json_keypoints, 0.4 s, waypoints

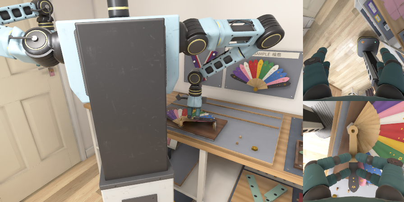R 220 -314 852, 0 0 -100, 90 -44 0, 7, tips 19 -12 109, 19 11 109, -19 13 109, -19 -14 109. L 362 306 1165, 0 0 -100, 0 -100 0, 112, tips 19 66 131, 19 -66 131, -19 -66 131, -19 66 131. Base. Camera -574 8 1322, 91 -13 -40, -16 -99 -5
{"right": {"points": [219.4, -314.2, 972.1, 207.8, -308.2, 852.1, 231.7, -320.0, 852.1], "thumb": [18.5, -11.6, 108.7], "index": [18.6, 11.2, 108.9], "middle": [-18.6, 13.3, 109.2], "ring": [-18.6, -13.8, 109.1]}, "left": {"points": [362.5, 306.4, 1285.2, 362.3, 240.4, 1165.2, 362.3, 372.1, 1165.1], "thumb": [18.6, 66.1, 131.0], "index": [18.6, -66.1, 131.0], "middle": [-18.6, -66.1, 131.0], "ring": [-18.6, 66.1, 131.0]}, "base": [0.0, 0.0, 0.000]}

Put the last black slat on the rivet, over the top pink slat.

{"right": {"points": [219.6, -313.4, 963.0, 211.0, -308.8, 843.0, 229.0, -317.7, 843.1], "thumb": [18.5, -9.5, 107.5], "index": [18.6, 7.4, 106.6], "middle": [-18.6, 8.3, 105.2], "ring": [-18.6, -8.8, 105.1]}, "left": {"points": [362.8, 306.2, 1285.2, 362.4, 240.2, 1165.3, 362.4, 371.9, 1165.1]}, "base": [0.0, 0.1, 0.000]}
